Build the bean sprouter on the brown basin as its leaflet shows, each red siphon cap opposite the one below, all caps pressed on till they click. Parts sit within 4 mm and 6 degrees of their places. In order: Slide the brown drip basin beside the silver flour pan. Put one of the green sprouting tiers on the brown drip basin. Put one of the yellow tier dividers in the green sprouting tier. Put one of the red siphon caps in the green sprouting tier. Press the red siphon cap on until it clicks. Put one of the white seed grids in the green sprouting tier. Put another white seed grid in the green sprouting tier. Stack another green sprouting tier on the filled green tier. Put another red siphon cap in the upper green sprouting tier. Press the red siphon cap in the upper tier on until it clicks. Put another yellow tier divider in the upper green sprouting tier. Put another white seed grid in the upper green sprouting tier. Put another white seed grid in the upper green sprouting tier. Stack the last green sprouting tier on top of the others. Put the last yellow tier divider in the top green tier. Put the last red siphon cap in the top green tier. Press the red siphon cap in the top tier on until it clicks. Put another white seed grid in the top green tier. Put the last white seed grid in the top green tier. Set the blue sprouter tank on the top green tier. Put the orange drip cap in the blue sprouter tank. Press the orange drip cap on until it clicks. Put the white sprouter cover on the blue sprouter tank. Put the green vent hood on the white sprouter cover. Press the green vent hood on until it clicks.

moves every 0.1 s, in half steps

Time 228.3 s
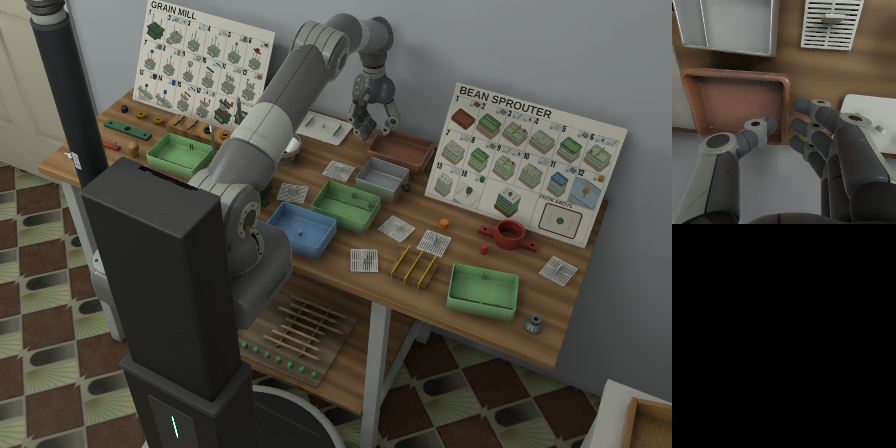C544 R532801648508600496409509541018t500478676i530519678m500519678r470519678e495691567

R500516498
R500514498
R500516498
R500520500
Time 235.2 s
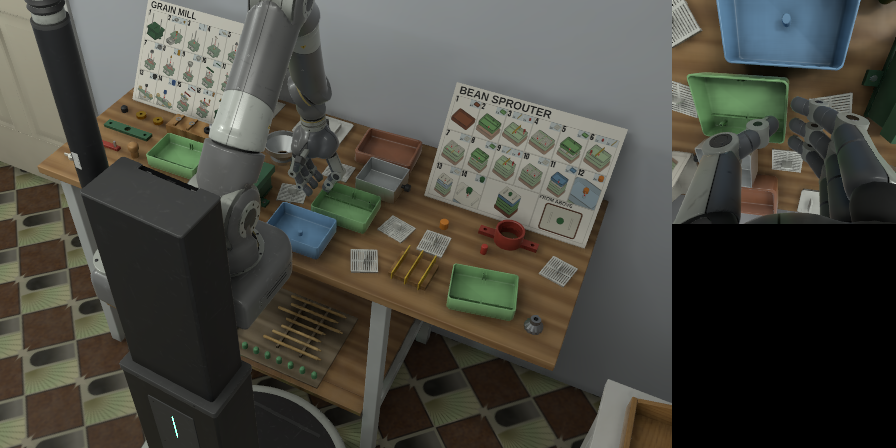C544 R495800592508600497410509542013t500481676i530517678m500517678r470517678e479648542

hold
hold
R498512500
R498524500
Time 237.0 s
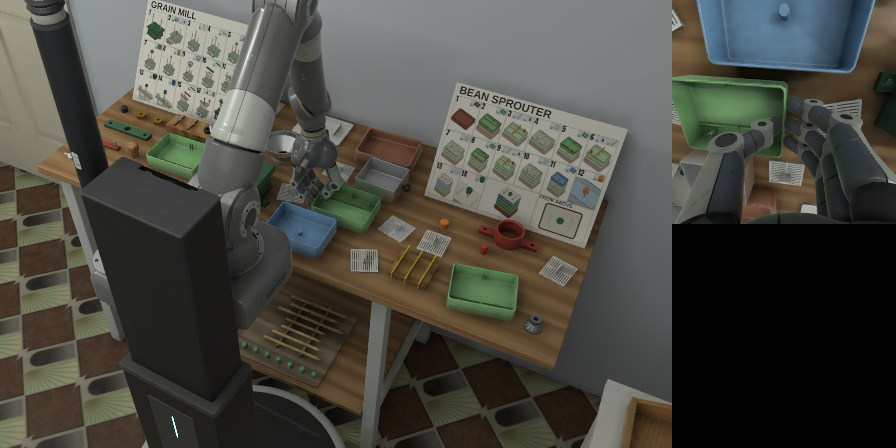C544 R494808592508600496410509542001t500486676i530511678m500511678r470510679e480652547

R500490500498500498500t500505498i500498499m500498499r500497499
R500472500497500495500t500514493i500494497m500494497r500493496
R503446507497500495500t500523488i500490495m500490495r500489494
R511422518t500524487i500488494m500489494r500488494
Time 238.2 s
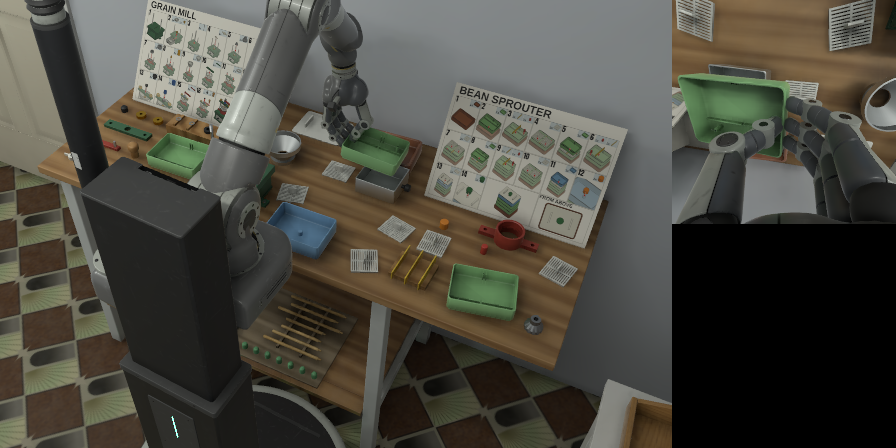C544 R513785624510599494409511541000t500488676i530509678m500509678r470509678e486660552

R560500599
R555510592503498496500
R545520574
R530528547502498498500
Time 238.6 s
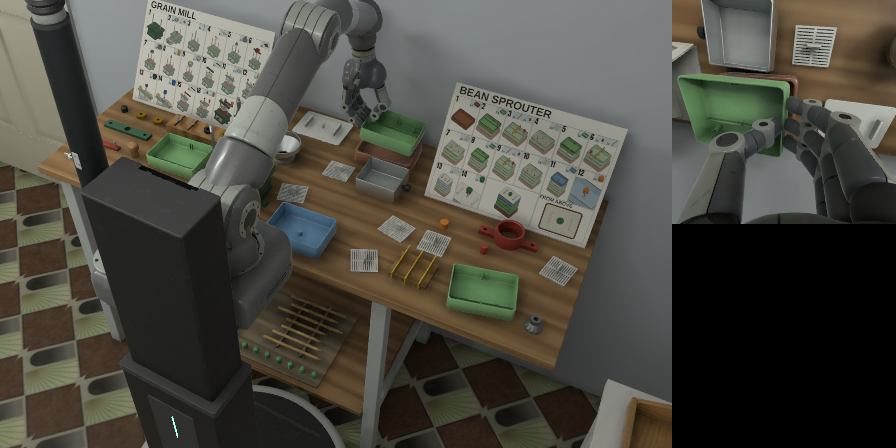C544 R526787645510599494409512540000t500488676i530509678m500509678r470509678e490680564

R513526525
R506516511
hold
R500500502
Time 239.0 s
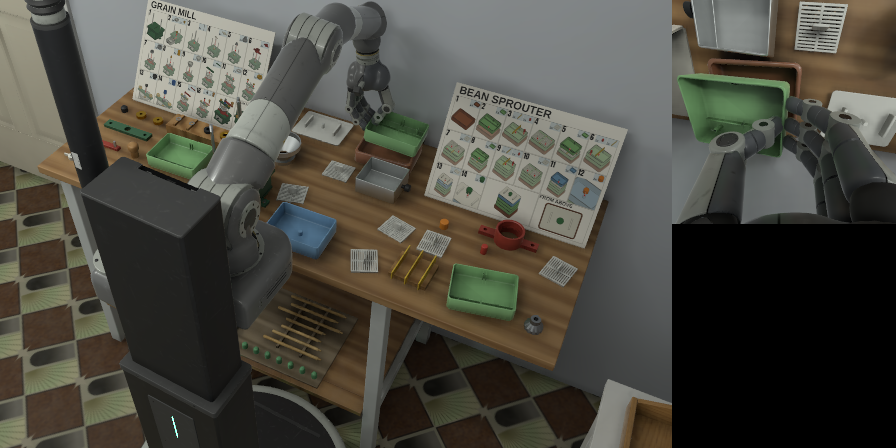C544 R529792650510599495409511539000t500488676i530509678m500509678r470509678e491687567

R500498500500500498500
hold
R500498500
R496500499498500498500
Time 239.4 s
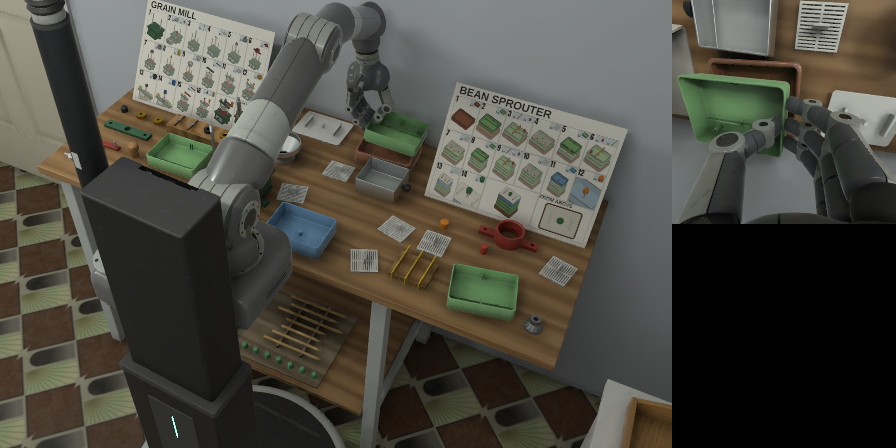C544 R529792650511599495409512539000t500488676i530509678m500509678r470509678e491687567

R491502496497498495500
R485506491497498493500
R482508488498500491500
R482510488496500491500
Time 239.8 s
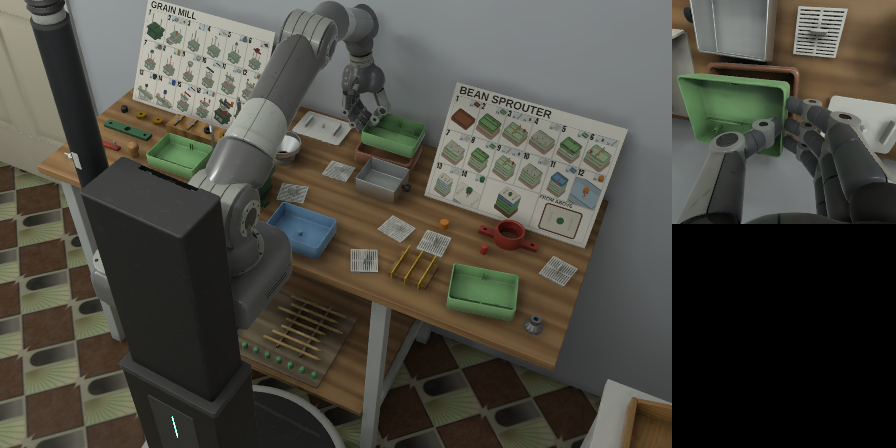C544 R527793649514599494409515538000t500488676i530509678m500509678r470509678e488684567

R483512491495498493500
R489512494497498495500
R494510497
R500508498
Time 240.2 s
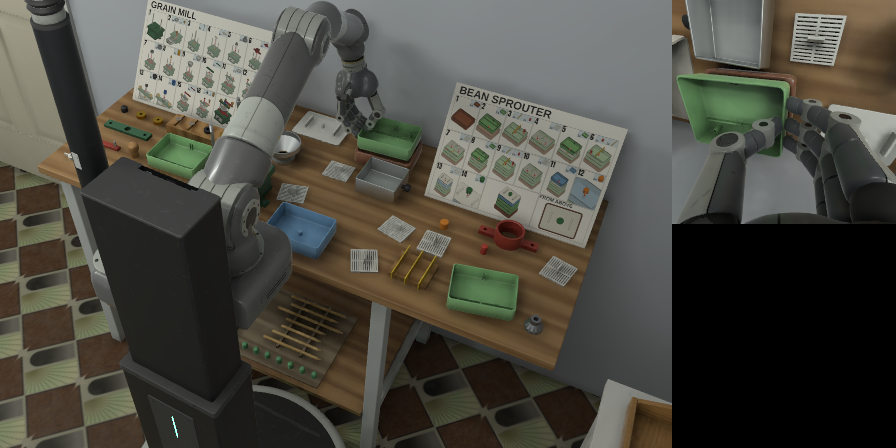C544 R524796647518598492409520537000t500488676i530509678m500509678r470509678e486684568

R500508500
R500508500
R500508500
R500506498
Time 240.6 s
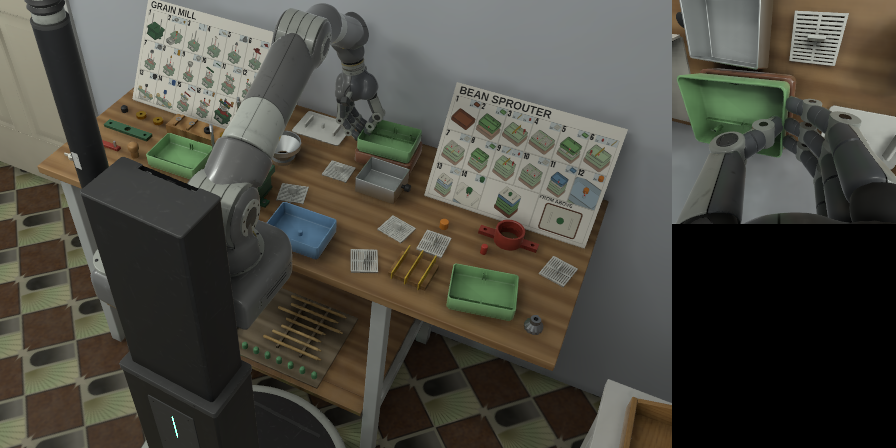C544 R524798647518598492409520537000t500488676i530509678m500509678r470509678e486685569

hold
R500498500
hold
hold
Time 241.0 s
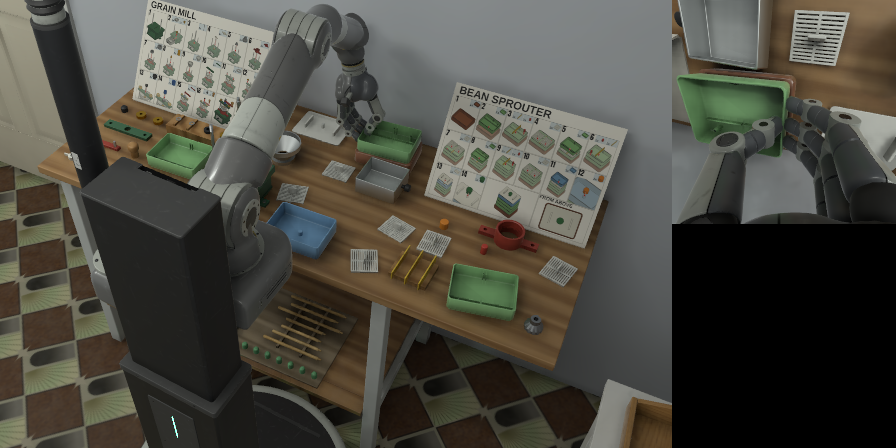C544 R524799647518598492409520537000t500488676i530509678m500509678r470509678e486685569

Rt500513494i500493497m500493497r500493497
Rt500501500i500499500m500499500r500499500
Rt500499500i500501500m500501500r500501500
Rt500498500i500503500m500503500r500503500
Rt500497500i500504500m500504500r500504500
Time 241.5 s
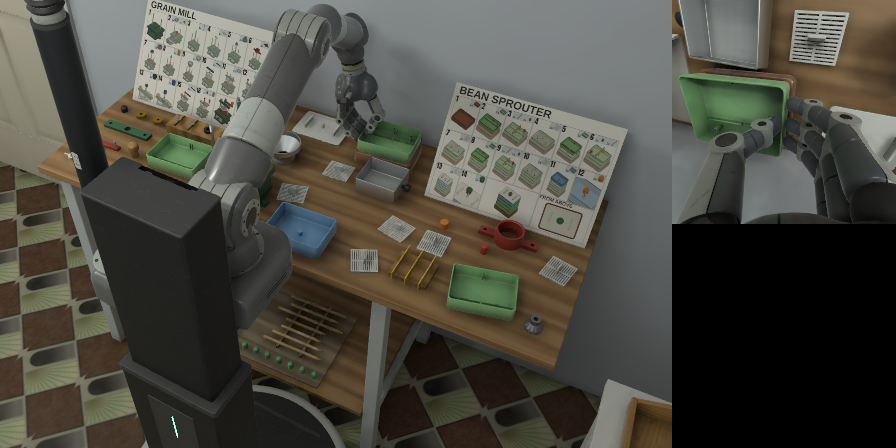C544 R524798647518598492409520537002t500485676i530511678m500511678r470510678e486685569

Rt500495499i500506500m500506500r500507500
Rt500495499
Rt500497500r500504500
Rt500499500
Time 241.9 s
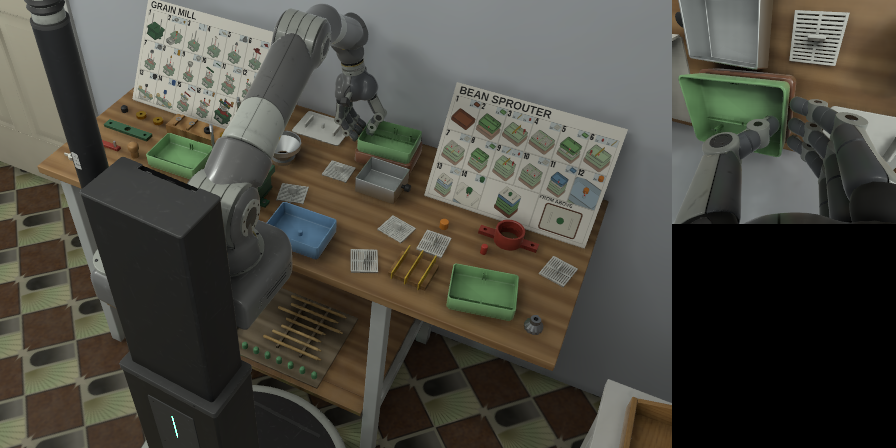C544 R524798647519598492409520537013t500481676i530517678m500517678r470517678e486685569

hold
R500498498
R500490498
R500480500
R500470500
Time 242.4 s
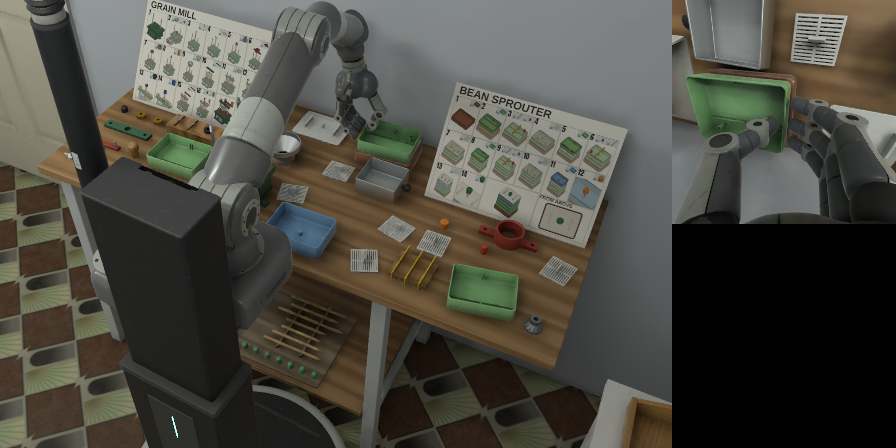C544 R524795647518598492409520537013t500481676i530517678m500517678r470517678e486684568

R500466500
R500468500
R500478500
R500490500
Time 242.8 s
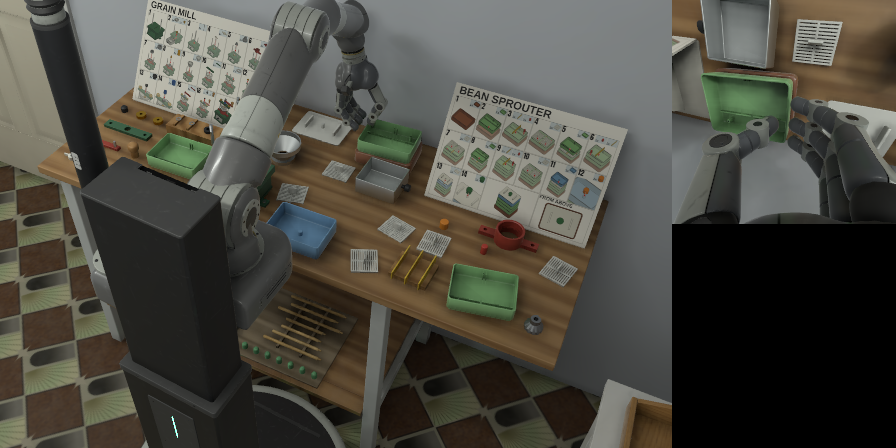C544 R524790647518598492409520537013t500481676i530517678m500517678r470517678e485681567

hold
hold
R505480476502502502500t500502500i500498500m500499500r500498500
R510462449501502504500t500503499i500498499r500498499
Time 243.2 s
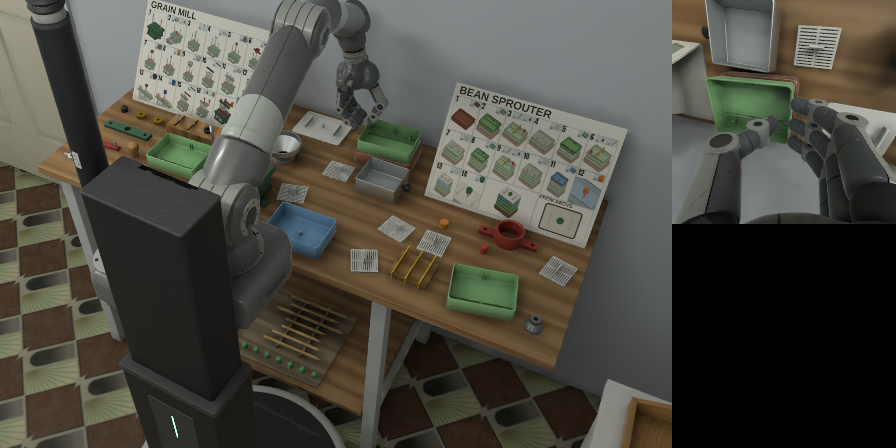C544 R524788645518598492409520537012t500481676i530517678m500517678r470517678e485678565

R514464415503502505500t500502500i500498500r500498500
R517484389503504507500t500503499m500498499r500498499
R520500376502504509500t500500501m500499500r500500501
R524508368502504509500
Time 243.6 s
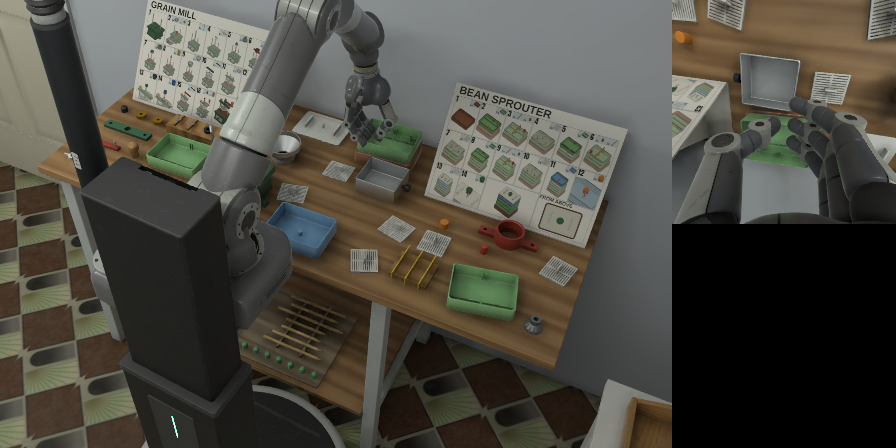C544 R529784619513599494409514540009t500483676i530515678m500515678r470515678e490660550

R522512366504504509500
R522516368504506511500
R522518368502506511500r500500499
R524518368502504509500
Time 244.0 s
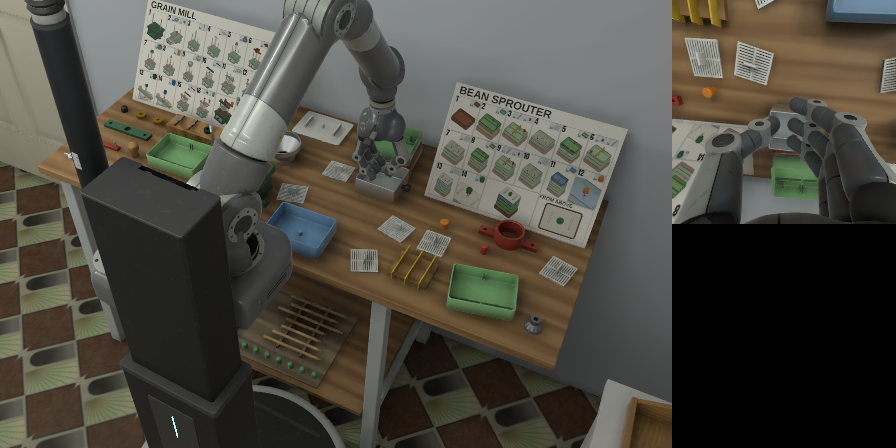C544 R533787593507600497410507543009t500482676i530515678m500515678r470515679e495649533

R522516368502504509500
R522516368502504509500
R524518368502504509500
R523520370502504509500
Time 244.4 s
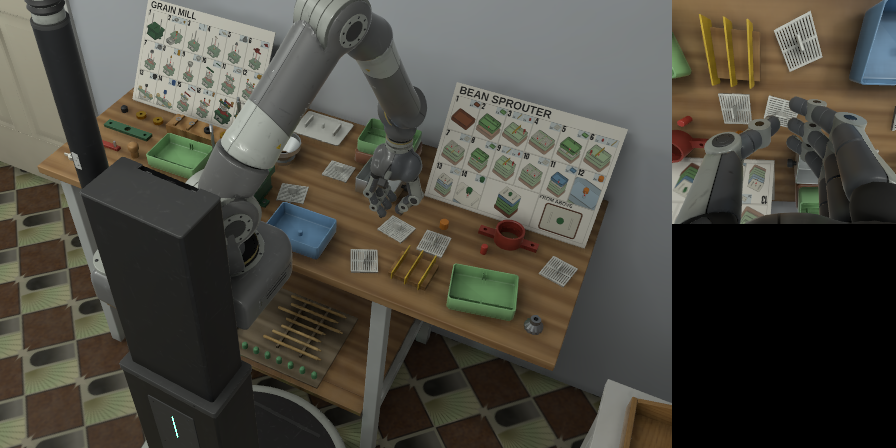C544 R539791564501600500411501546009t500482676i530515678m500515678r470515678e500644517

R519526379503504507500
R517534393503504507500
R513542425
R509544455502502502500
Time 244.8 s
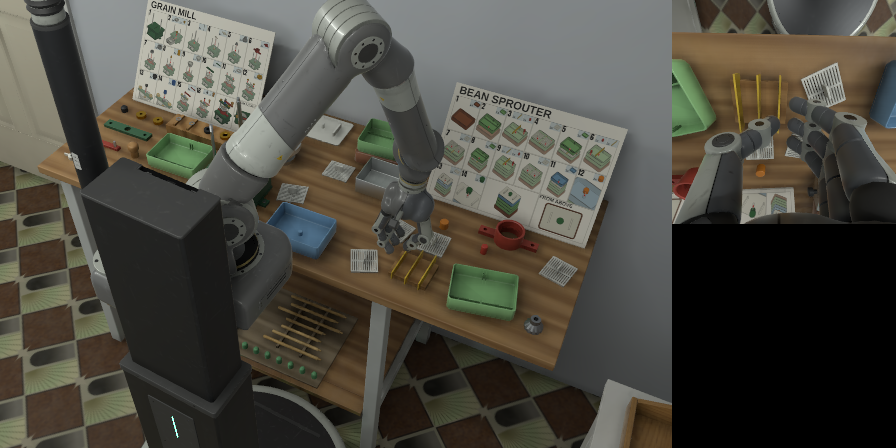C544 R543800540496600503413495548009t500482676i530515678m500515678r470515678e508645505

R504528480
R499508494
hold
hold
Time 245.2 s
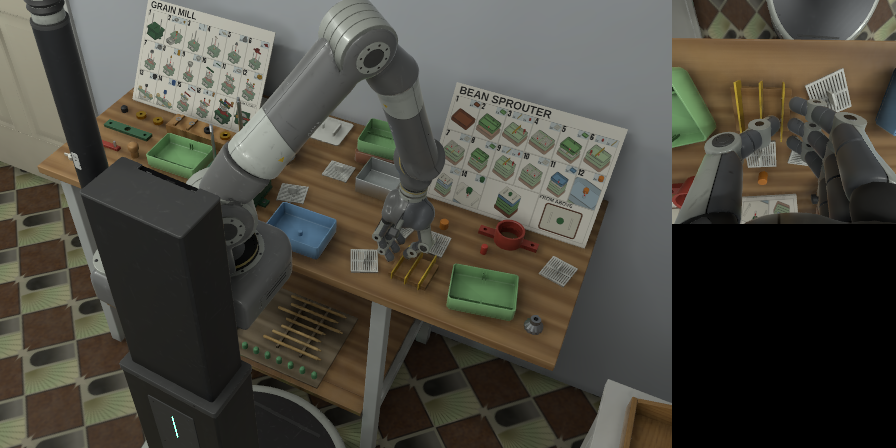C544 R543802538496600503413495549009t500482676i530515678m500515678r470515678e510647504

R502512500
R502524502
R500528502
R500524500
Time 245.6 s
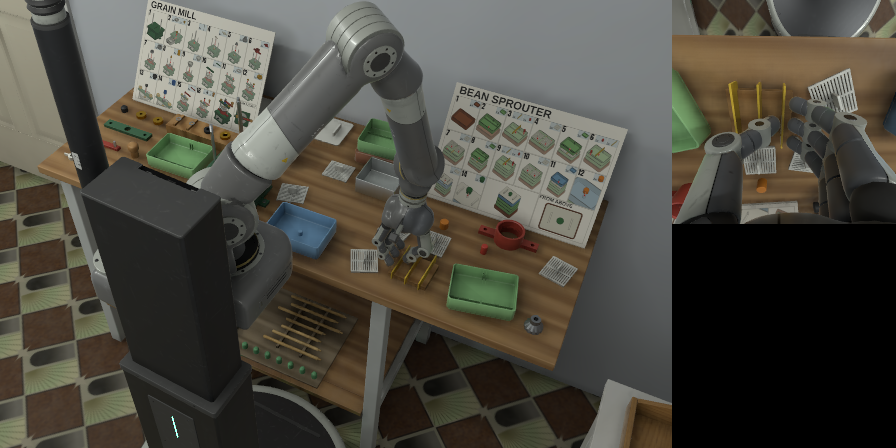C544 R543807538495600503413495549009t500482676i530515678m500515678r470515678e513649506

R500518500500500500500
R500514500
R500508500
hold
